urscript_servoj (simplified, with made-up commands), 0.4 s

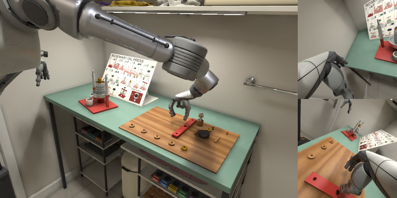R joints 26 68 -39 78 113 -64 -82, 538 -496 923, 0 1 -100, 23 97 1, 49, tips 13 18 134, 26 83 135, 7 84 135, -11 43 71. L joints -6 14 -36 144 -30 -114 55, 370 236 1032, 0 0 -100, -82 -57 0, 104, tips 9 10 133, 25 -112 135, 6 -113 135, -11 -113 131. Torso joints 904. Base. Camera -316 -718 1370, 84 38 -38, 43 -90 3
right: servoj([0.4542, 1.1874, -0.6885, 1.3632, 1.9741, -1.1098, -1.4246])
right: rq_move(135)
right: set_thumb([0.013, 0.018, 0.134])
right: set_index([0.026, 0.083, 0.135])
right: set_middle([0.007, 0.084, 0.135])
right: set_ring([-0.011, 0.043, 0.071])
left: servoj([-0.1116, 0.2359, -0.6243, 2.5088, -0.5270, -1.9945, 0.9543])
left: rq_move(0)
left: set_thumb([0.009, 0.010, 0.133])
left: set_index([0.025, -0.112, 0.135])
left: set_middle([0.006, -0.113, 0.135])
left: set_ring([-0.011, -0.113, 0.131])
set_torso([0.904])
set_base([0.000, 0.000, 0.0000])

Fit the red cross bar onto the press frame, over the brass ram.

right: servoj([0.4783, 1.1454, -0.6819, 1.1921, 1.9890, -1.1926, -1.5733])
right: set_ring([-0.011, 0.044, 0.070])
left: servoj([-0.1111, 0.2360, -0.6239, 2.5106, -0.5268, -1.9967, 0.9532])
set_base([0.000, 0.000, 0.0001])
